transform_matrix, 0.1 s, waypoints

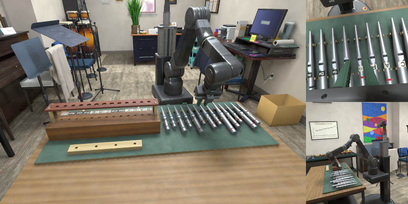R 533 -14 117, -48 8 -88, 17 99 0, 24. Base. Camera 1214 -416 541, -85 19 -48, 22 98 0
matrix: -0.863 0.166 -0.477 0.533 0.147 0.986 0.077 -0.014 0.483 -0.004 -0.875 0.117; gripper: 0.024
base: 0.000 0.000 0.000

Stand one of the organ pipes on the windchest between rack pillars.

matrix: -0.862 0.126 -0.492 0.534 0.110 0.992 0.061 -0.005 0.495 -0.002 -0.869 0.113; gripper: 0.023
